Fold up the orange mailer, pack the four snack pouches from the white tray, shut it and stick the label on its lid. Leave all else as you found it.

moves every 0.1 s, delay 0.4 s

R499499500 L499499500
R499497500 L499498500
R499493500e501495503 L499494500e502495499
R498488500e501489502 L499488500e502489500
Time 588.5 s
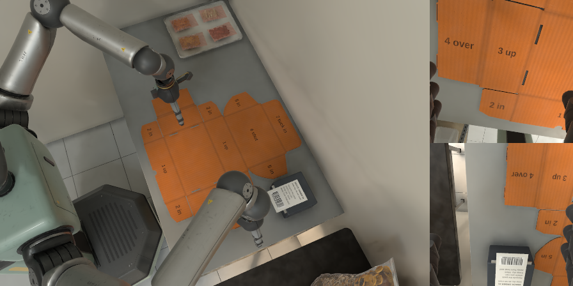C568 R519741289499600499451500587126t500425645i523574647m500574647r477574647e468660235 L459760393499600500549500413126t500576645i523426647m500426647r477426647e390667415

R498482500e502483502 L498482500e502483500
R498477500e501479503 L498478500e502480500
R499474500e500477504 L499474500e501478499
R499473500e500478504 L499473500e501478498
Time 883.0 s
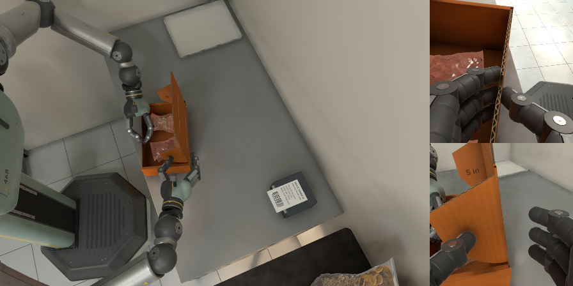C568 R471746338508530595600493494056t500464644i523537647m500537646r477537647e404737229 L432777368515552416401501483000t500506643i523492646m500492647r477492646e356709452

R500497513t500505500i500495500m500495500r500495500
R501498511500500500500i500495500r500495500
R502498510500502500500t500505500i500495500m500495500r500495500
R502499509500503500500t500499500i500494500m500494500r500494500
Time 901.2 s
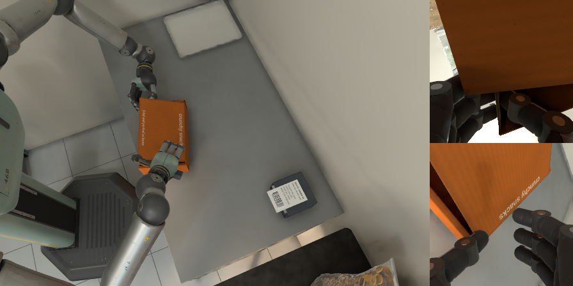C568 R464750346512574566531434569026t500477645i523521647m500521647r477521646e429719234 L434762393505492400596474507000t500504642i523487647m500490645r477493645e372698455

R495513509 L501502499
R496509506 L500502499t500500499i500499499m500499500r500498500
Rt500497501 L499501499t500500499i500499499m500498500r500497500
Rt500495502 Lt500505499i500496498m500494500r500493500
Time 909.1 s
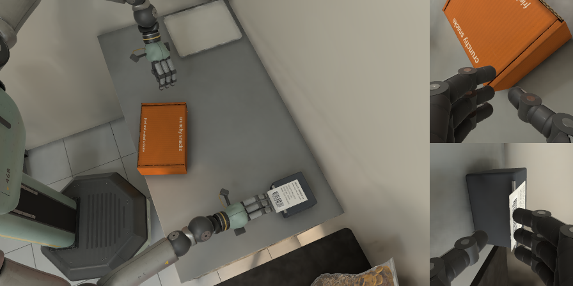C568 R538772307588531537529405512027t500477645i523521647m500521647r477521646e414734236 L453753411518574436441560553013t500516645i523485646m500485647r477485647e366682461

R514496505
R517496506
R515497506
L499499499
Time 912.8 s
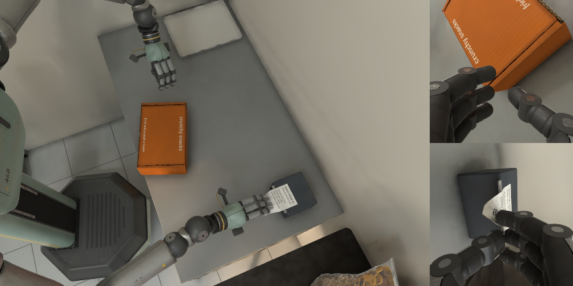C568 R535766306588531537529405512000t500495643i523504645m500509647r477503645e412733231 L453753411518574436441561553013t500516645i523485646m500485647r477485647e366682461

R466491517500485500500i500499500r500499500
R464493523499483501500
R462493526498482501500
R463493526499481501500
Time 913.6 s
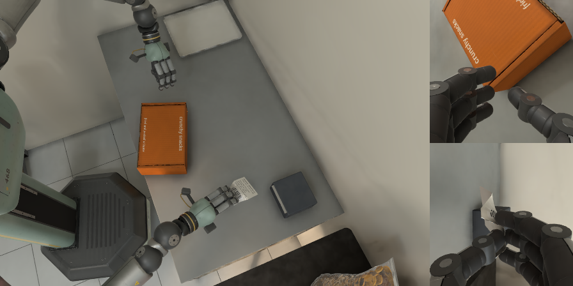C568 R507755313575533558525406522000t500495644i523503645m500509647r477503645e403728212 L453753411518574436441561553013t500516645i523485646m500485647r477485647e366682461

R463493527499481501500
R464493526499481501500m500491496
R462493527499481501500
R463493527498481501500
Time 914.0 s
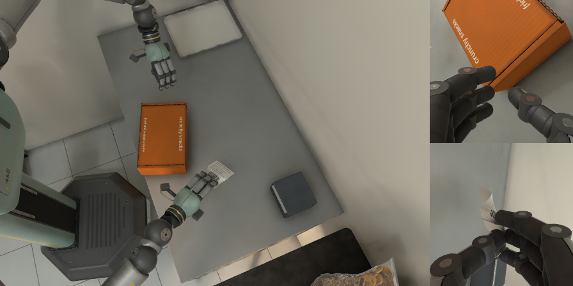C568 R490753324555536575520407530000t500495644i523503645m500509647r477502645e405724208 L453753411518574436441561553013t500516645i523485646m500485647r477485647e366682461

R462493528498481501500
R463494527499481501500
R465495527498482501500
R472504528495486501500
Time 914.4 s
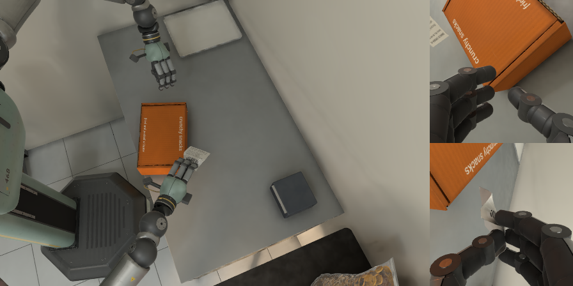C568 R474750336532538587511407536000t500495644i523503645m500509647r477502645e409722210 L453753411518574436441561553013t500516645i523485646m500485647r477485647e366682461

R479511527493490501500
R488509517495494501500
R496503505
hold
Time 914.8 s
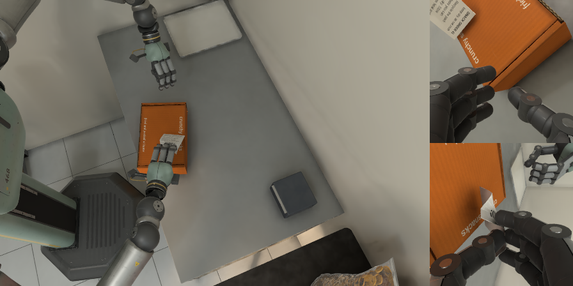C568 R457748348506541591502409541000t500495644i523503645m500509647r477502645e417721216 L453753411518574436441561553013t500516645i523485646m500485647r477485647e366682461

hold
hold
hold
R500506500497500500500 L499502477
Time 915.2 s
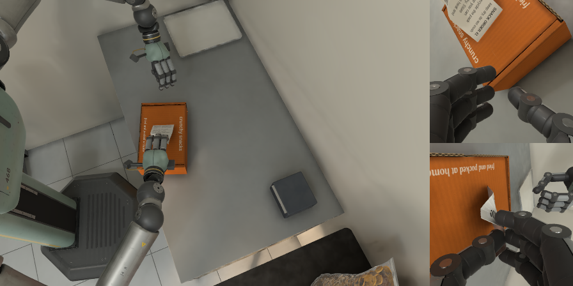C568 R451752356497547588499412547000t500495644i523503645m500509647r477502645e422722224 L453753411518574436441561553013t500516645i523485646m500485647r477485647e366682461

R499512500495500500500 L498504453
R499514500495500500500 L497504443
R499514501495500500500t500503499m500490496 L497505445
R499513501495500500500 L498509448
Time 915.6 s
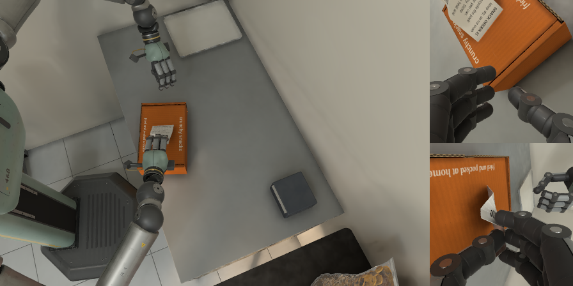C568 R451752356497547588499412547000t500495644i523503645m500509647r477502645e422722224 L453753411518574436441561553013t500516645i523485646m500485647r477485647e366682461

R499512501495500499500 L499514453
R499507501496500499500 L499516469
R499503500498500500500 L499517486
L500516497
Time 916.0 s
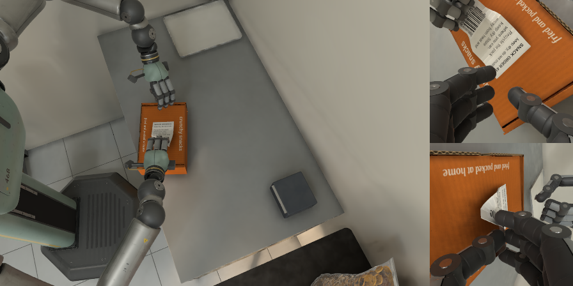C568 R451758357497553585499415553000t500495644i523503645m500509647r477502645e423722227 L453755390518575436441560553013t500516645i523485646m500485647r477485647e369688460

L499514499
L499509500t500501500
Ri500497499m500490495r500498499 L499505499t500504502
Lt500507503
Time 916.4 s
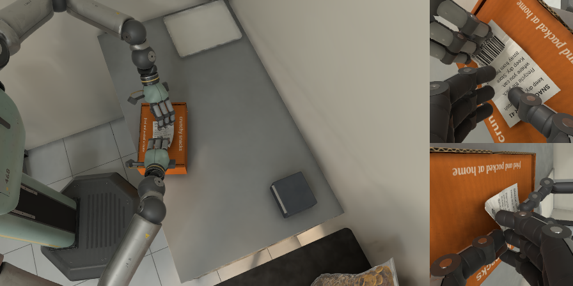C568 R451761357498557582498418557000t500495644i523503645m500509647r477503645e425722229 L453762376518574436441560553013t500516645i523485646m500485647r477485647e373696456

Lt500509504
Lt500510504
Lt500511504
R500500499 Lt500512504
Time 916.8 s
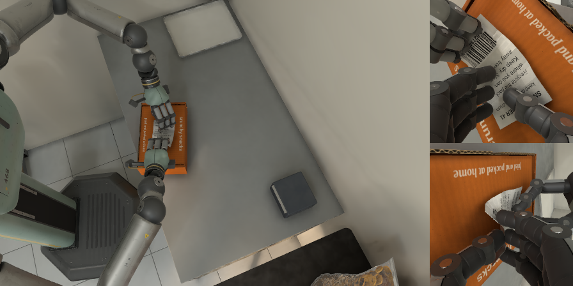C568 R451761357497557582498418557000t500495644i523504645m500509647r477503645e425722229 L452765376519574436441561553008t500511642i523485646m500485647r477485647e373697455

Lt500513505
Lt500514505
Lt500515505
R500500499 Lt500516505
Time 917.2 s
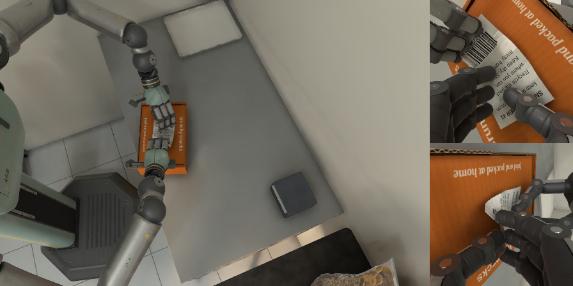C568 R451761357497557582498418557000t500495644i523504645m500509646r477503645e425722229 L453765376519574436441561553008t500511643i523485646m500485647r477485647e373697455

Lt500516505
Lt500517505
Lt500517505
Rm500491496 Lt500518505
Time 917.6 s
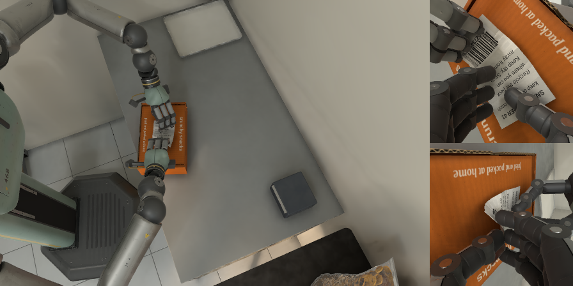C568 R451761357497557582498418557000t500495644i523503645m500508646r477503645e425722229 L453765376519574436441561553010t500512643i523485646m500485647r477485647e374697455

Rt500501500i500499500m500496499r500499500 Lt500519505
Rt500499500i500501500m500501500r500501500
Rt500498500m500502500 L498505500t500519505
Rt500498500i500501500m500502500r500501500 Lt500520505
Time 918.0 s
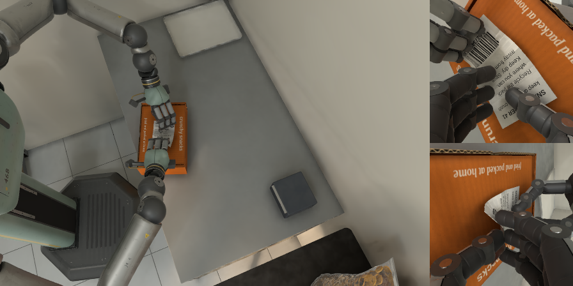C568 R451761357497557582498418557000t500495644i523503645m500508646r477503645e425722229 L453764376519574436441561553011t500513644i523485646m500485647r477485647e374697455

R500499500t500497500i500501500m500502500r500501500
Rt500497500i500502500m500502500r500502500
Rt500493500i500506500m500505500r500506500 Lt500520505
Rt500488500i500510501m500508500r500511501
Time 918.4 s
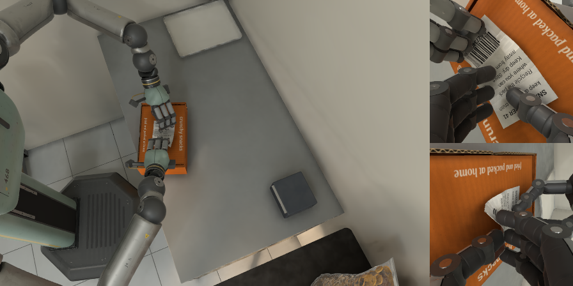C568 R451761357497558582498418558000t500494644i523504645m500510647r477503645e425722229 L453764376519574435441561553012t500514644i523485646m500485647r477485647e374697455

Rt500484500i500512501m500509500r500513501
Rt500485500
Rt500488500i500506500m500503500r500506501
Rt500492500i500503500m500499500r500503501
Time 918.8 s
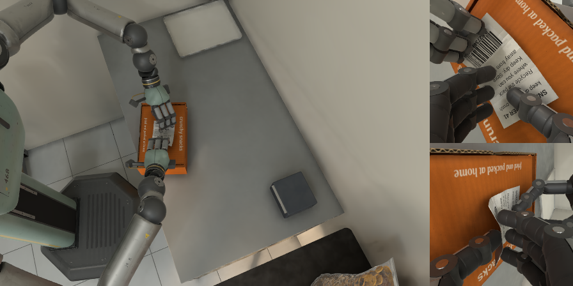C568 R451761357497558582498418558003t500491644i523506645m500512646r477505645e425722229 L453764376519574435441561553012t500515644i523485646m500485647r477485647e374697455

Rt500496500
Rt500499500m500499500
Rt500502500 Lt500520505
Rt500503500
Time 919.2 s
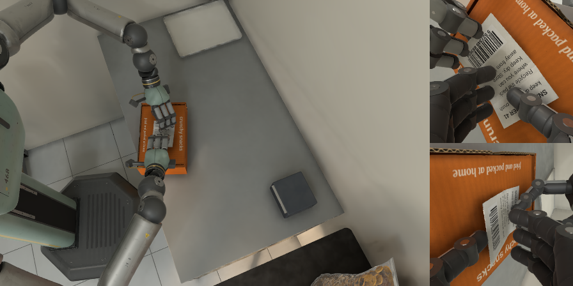C568 R451761357497557582498418557027t500476645i523517646m500520647r477517646e425722229 L453764376519574435441561553012t500515644i523485646m500485647r477485647e374697455

R499500495t500504500
R499501489t500505500
R499501484t500505500 Lt500521506
R499498484
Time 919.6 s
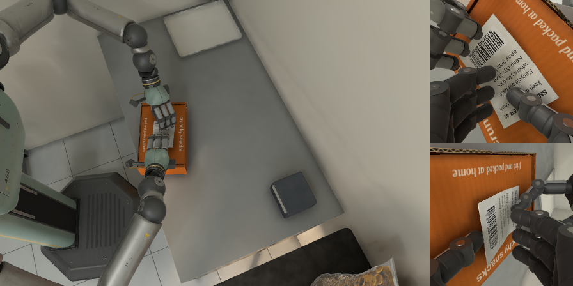C568 R451761357497557582498418557029t500472645i523519646m500519646r477518647e425722229 L453764376519574435441561553012t500515644i523485646m500485647r477485647e374697455

R500498484
R500498482 Lt500520505
R500497479
R501497478
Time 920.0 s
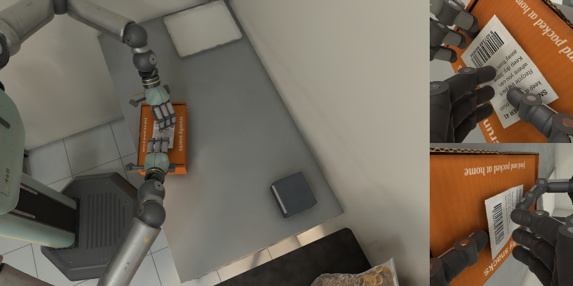C568 R451761353498558582498418558024t500477645i523519646m500519646r477518647e423721226 L453764376519574435441561553012t500515644i523485646m500485647r477485647e374697455

R500498484 Lt500519504
R499499493
hold
hold
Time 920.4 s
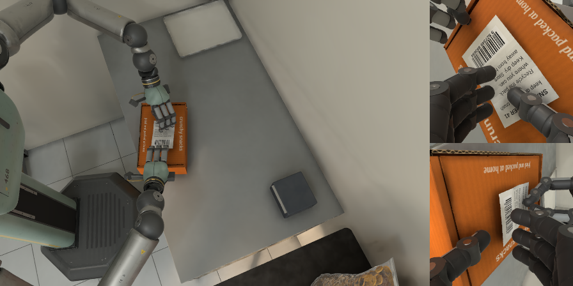C568 R451761346498558582498418558022t500479645i523519646m500519646r477518647e421719219 L453764376519574435441561553013t500516645i523485646m500485647r477485647e374697455

hold
hold
hold
R500499501 Lt500519504
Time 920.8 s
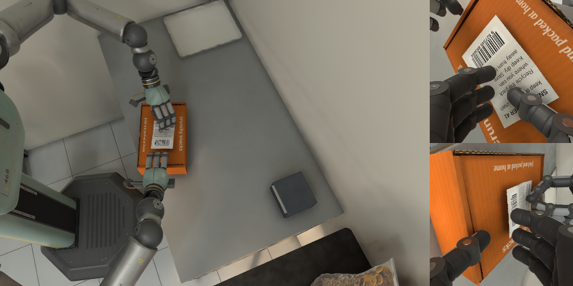C568 R451760341497558582498418558022t500479645i523519646m500519646r477518647e420718216 L453764376519574435441561553012t500515644i523485646m500485647r477485647e374697455

hold
R500500500 Lt500518504
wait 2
R490496504496499495500
R481493508491498489500
R478492509489498487500 Lt500518505
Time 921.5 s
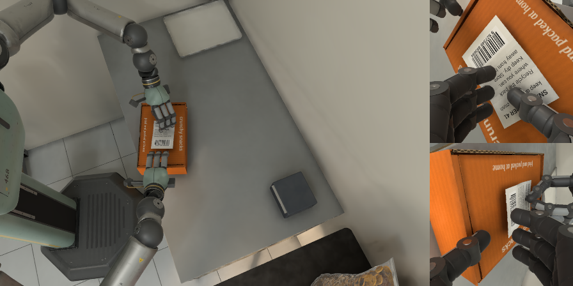C568 R452760342497558582498418558022t500479645i523519646m500519646r477518647e420718216 L453764376519574435441561553013t500515644i523485646m500485647r477485647e374697455

R478492509488498487500
R478494509489498487500
R481497508490498488500
R487509505493498492500
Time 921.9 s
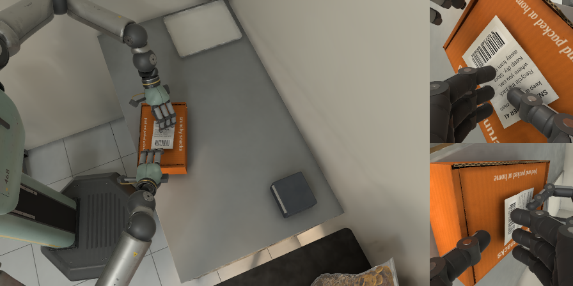C568 R447759343502564577489424564022t500479645i523519646m500519646r477518647e421717217 L453764376519574435441561553013t500515644i523485646m500485647r477485647e374697455

R494519502496499496500
R498521499
R499515499
R499509499 L498505499t500517505
